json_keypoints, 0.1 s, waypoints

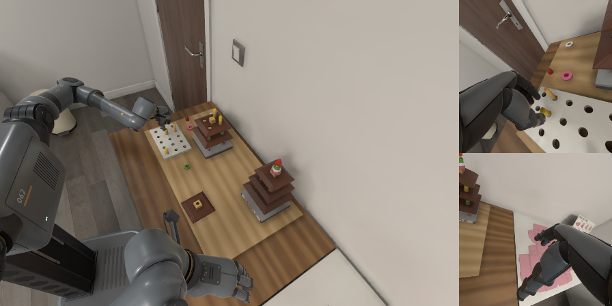R 561 -340 1095, 0 -1 -100, 96 -30 0, 96, tips 17 -13 122, 29 106 123, 6 107 125, -18 107 121. L 457 410 884, 1 2 -100, -35 -94 -2, 30, tips 16 -23 124, 26 -69 125, 6 -70 125, -13 -40 66. Base. Camera 530 -440 1664, 19 61 -77, 97 -24 5
{"right": {"points": [560.9, -339.1, 1214.8, 505.7, -323.2, 1094.5, 616.5, -357.5, 1095.0], "thumb": [16.9, -12.7, 121.9], "index": [29.1, 106.0, 123.5], "middle": [5.6, 107.0, 124.6], "ring": [-18.0, 106.8, 121.1]}, "left": {"points": [455.7, 408.4, 1004.2, 448.6, 387.2, 883.7, 465.9, 433.7, 884.7], "thumb": [16.4, -23.4, 123.6], "index": [25.6, -69.5, 124.7], "middle": [5.6, -69.6, 124.6], "ring": [-13.1, -40.1, 66.3]}, "base": [0.0, 0.0, 0.000]}

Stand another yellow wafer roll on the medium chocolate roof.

{"right": {"points": [561.5, -339.4, 1215.3, 506.1, -323.9, 1095.1, 617.2, -357.3, 1095.6]}, "left": {"points": [456.5, 407.5, 1005.0, 448.4, 386.3, 884.4, 467.2, 433.2, 885.5], "thumb": [16.5, -23.5, 123.6], "index": [25.5, -69.6, 124.7], "ring": [-13.3, -40.7, 66.3]}, "base": [-0.1, 0.0, 0.001]}
